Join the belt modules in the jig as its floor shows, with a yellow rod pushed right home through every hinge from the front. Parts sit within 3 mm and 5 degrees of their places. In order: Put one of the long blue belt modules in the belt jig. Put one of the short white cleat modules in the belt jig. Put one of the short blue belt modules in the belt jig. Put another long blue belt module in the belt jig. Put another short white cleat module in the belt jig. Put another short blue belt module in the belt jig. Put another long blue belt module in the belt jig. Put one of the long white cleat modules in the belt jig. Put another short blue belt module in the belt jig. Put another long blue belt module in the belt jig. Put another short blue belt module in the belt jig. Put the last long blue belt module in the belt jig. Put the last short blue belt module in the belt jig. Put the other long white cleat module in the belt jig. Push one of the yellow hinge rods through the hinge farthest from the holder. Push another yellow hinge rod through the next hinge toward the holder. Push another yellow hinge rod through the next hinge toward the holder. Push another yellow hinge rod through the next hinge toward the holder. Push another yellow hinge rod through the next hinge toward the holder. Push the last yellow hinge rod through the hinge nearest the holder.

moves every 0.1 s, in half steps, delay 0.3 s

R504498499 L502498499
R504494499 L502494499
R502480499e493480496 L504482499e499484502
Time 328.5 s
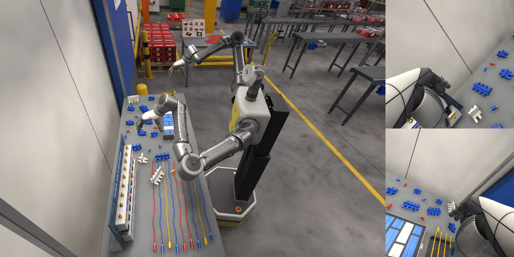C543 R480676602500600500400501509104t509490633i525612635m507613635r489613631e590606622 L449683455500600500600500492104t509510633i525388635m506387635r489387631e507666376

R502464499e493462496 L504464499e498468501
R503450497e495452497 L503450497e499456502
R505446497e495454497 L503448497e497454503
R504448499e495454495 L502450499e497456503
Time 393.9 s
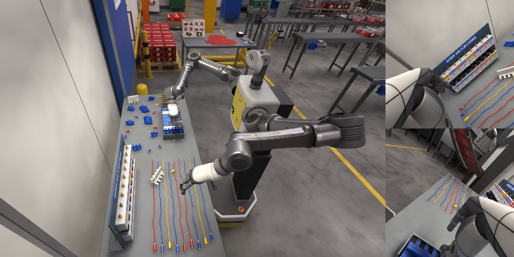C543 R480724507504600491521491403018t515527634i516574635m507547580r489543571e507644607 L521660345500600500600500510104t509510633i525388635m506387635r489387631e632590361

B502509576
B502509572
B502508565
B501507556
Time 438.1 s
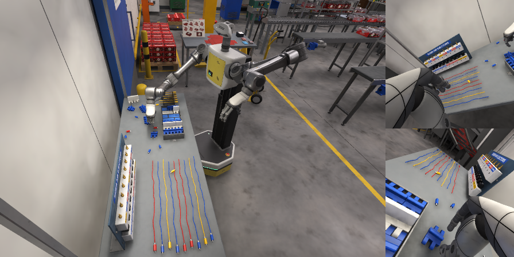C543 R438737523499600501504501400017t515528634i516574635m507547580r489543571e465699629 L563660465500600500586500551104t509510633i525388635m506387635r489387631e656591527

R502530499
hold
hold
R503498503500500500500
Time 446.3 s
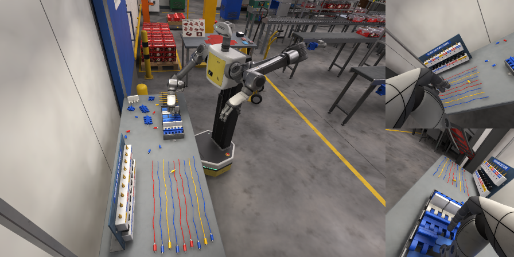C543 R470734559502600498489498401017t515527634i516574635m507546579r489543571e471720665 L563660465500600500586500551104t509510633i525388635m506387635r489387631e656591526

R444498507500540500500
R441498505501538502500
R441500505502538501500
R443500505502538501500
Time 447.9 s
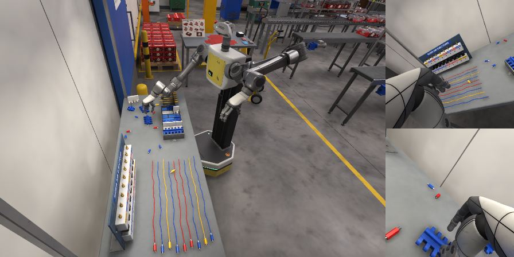C543 R421738562501600499406501467018t515527634i516574635m507547580r489543571e473719649 L563660465500600500586500551104t509510633i525388635m506387635r489387631e656590526

R501518502
R501504502
hold
hold
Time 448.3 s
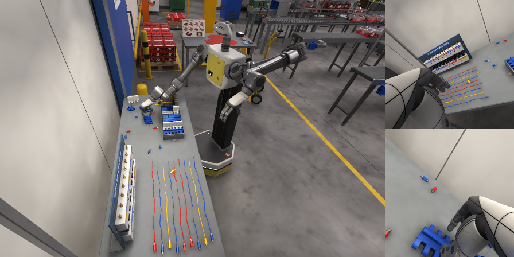C543 R419746562500600500404500472018t515527634i516574635m507547580r489543571e475720649 L563660465500600500586500551104t509510633i525388635m506387635r489387631e656591527

R501514504t500502500i500498500
R503528503500502500500t500503500i500496500
R503532503
R501528504t500503500i500496500
R501516504i500496500
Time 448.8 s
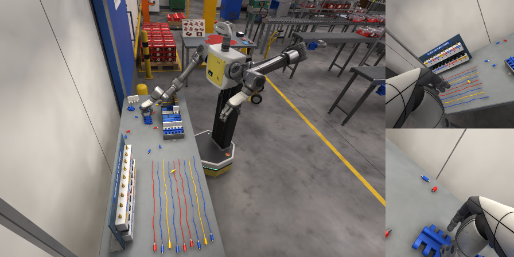C543 R419749562500600500404500472016t515528634i516573635m507547580r489543571e476721649 L563660465500600500586500551104t509510633i525388635m506387635r489387631e656591526

Rt500503500i500496500
Ri500496500
Rt500503500i500495500
Ri501495500
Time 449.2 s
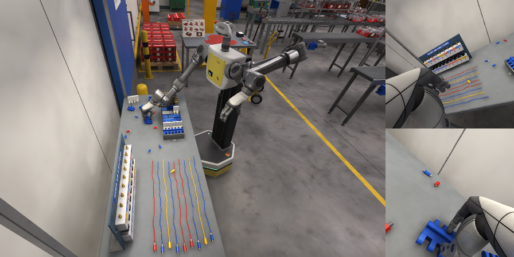C543 R419753562500600500404500472011t515531634i516569635m507547580r489543571e477722649 L563660465500600500586500551104t509510633i525388635m506387635r489387631e656590526

Rt501503501i501494500
Rt500503501i500498500
Rt501504501i500501500
Rt501505500
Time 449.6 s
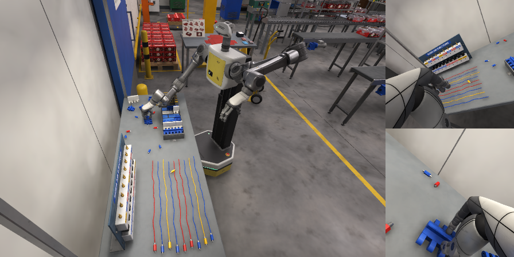C543 R419753562500600500404500472005t516534634i517564636m507547580r489543571e477722649 L563660465500600500586500551104t509510633i525388635m506387635r489387631e656591526

Rt501505499i501495499
R501496502t500507497i501490497m500500498r500500498
R501474502t500507497m500500497e487490497
R501442502t500508498i501492498m500500496r500500497
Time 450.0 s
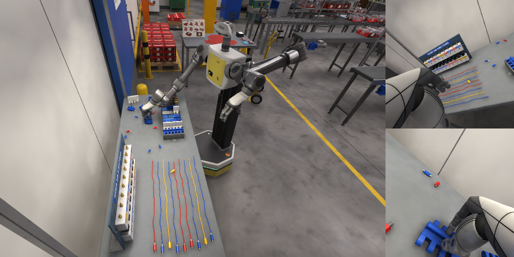C543 R419753562500600500404500472002t516538635i517564636m507547580r489543571e477722649 L563660465500600500586500551104t509510633i525388635m506387635r489387631e656591526

R504410501500496500500t501509498i502492498m500500497r500500497
R513394501500490500500t501510497i502491497m500500497
R522394498500480500500t501512496i502488496m500500497r500501498
R530406496500472500500t501513496i501487496m500500497r500501498e472472497
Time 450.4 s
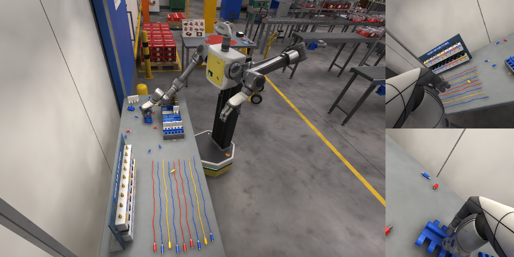C543 R419746562500600500404500472000t517540634i517560635m507548576r489543568e474720648 L563660465500600500586500551104t509510633i525388635m506387635r489387631e656591526

R536436496500466500500t501514495i502486495m500500497r500501498
R539464498500462500500t501515495i502485494r500501498
R541486497500462500500t502516494i503484493m500500498r500501498
R542494495500462500500t502517494i503484493r500501498
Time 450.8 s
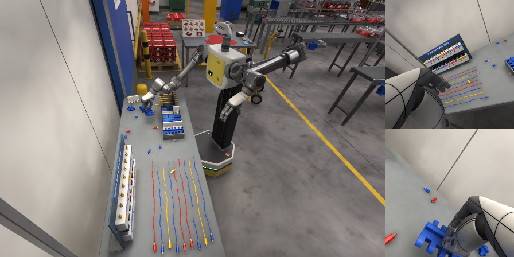C543 R424725561499600499410499457000t517540634i517559636m507548573r489544565e469715648 L563660465500600500586500551104t509510633i525388635m506387635r489387631e656590526

R542498495500460500500t502519493i503483493m500500498r500501498
R540498495499460498500t502519492i503482492
R541498497498462499500t502520492m500501498r500501498
R541498497498462499500t502519493i504481492
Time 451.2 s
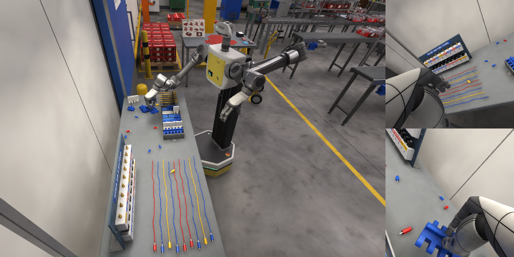C543 R433723560499600500425499434000t517540634i518559635m507548570r489546563e469716653 L563660465500600500586500550104t509510633i525388635m506387635r489387631e656590526

R541498497498462499500t502519493
R540498495499462498500t502519493
R540498495500462500500t502519493i492483492
R540498495498462501500i491483491
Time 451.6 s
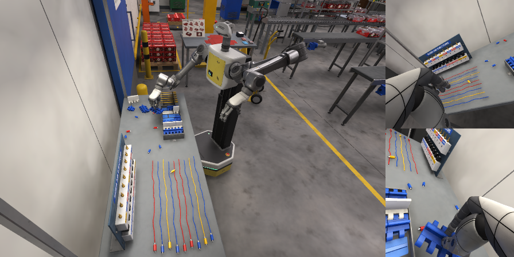C543 R441723558499600499447499415000t517541634i526557635m507549568r489547561e468716656 L563660465500600500586500551104t509510633i525388635m506387635r489387631e656591526

R541498497498462499500
R541498497499462498500t505519493i502481492m500500499
R540498495499462498500
R540500495499464498500
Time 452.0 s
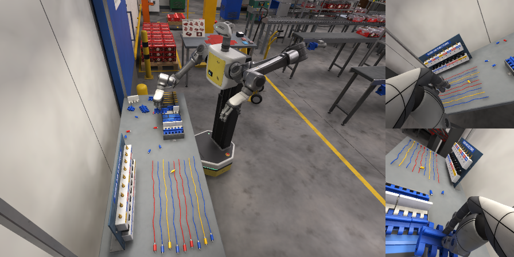C543 R450723557499600498473498404000t517540634i518559635m507549568r489547560e466715658 L563660465500600500586500551104t509510633i525388635m506387635r489387631e656591526

R538504496498464499500
R534514497498468499500t505519493i499480491
R523534500499478498500t506519493
R511550501t506519492i501481491
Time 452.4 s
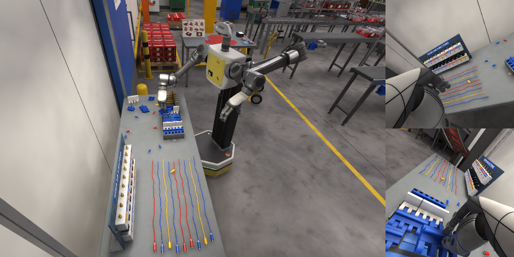C543 R458723555500600498500498400000t517541634i523559636m507549567r489547560e465713659 L563660465500600500586500551104t509510633i525388635m506387635r489387631e656591526

R502554501500498500500t506519493i504482492
R501548504t506519493
R501526504t506519493i502480492
R501508504t506519493i498480491
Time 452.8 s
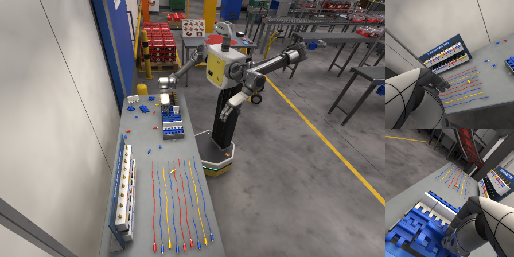C543 R462731554502600498514498401000t517541634i518559635m507549567r489547560e467716660 L563660465500600500586500551104t509510633i525388635m506387635r489387631e656590526

Rt507519493i495479490
Rt508519493i495480490
Rt508520492i502482492
Rt508520492i503484493
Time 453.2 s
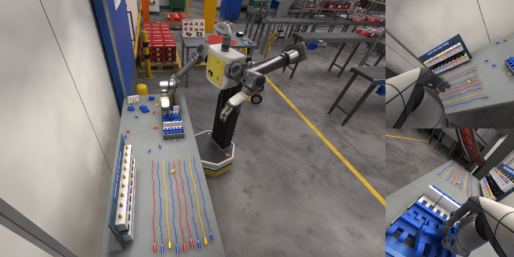C543 R462736555501600498514498401000t517540634i523558636m507549567r489547560e468717661 L563660466500600500586500550104t509510633i525388635m506387635r489387631e656590526

R503496503501496502500t508521492i501482492
R505498503503490503500t508519492i499480490
R509498502505486505500t508519493i502481492
R508498500505484505500t508519493
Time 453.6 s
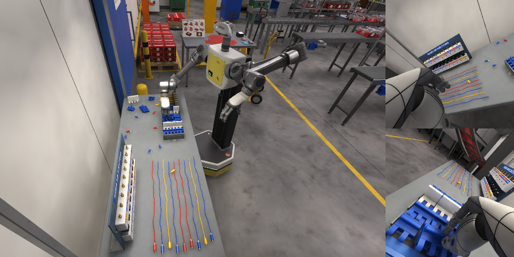C543 R462737555501600498514498401000t517541634i521559636m507549567r489547560e468717661 L563661465500600500586500551104t509510633i525388635m506387635r489387631e656591526

R506500500503488505500t508519493
R505502503502494501500t508519493
R503504503t508519493
R501506504t508519493
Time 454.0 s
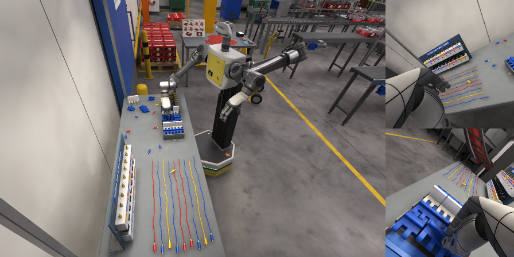C543 R464737554498600501524502403000t517541634i517559636m507549567r489547560e466714660 L563660465500600500586500551104t509510633i525388635m506387635r489387631e656590526

R501510502t508519493
R499512502t508519493
R501514502t508519493
R501516504t508519492
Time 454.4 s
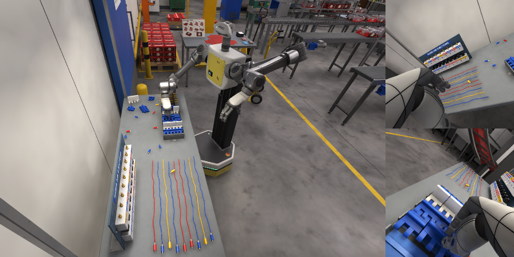C543 R464738555498600502525503403000t517541634i517559636m507549567r489547560e466715660 L563660465500600500586500551104t509510633i525388635m506387635r489387631e656590526

R501512502t508519492
Rt508519493
Rt508520493
Rt508520493
